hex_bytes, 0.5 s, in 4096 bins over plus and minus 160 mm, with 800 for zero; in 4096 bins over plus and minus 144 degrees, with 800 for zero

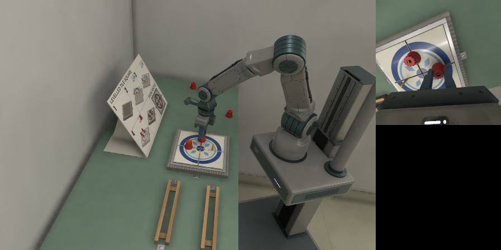R 127 851 1006, 0 100 0, 39 0 92, 26. Base. Camera 915, 5 62 78, 100 -7 0

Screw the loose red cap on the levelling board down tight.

8077FB8038017FF4BEA87800800800
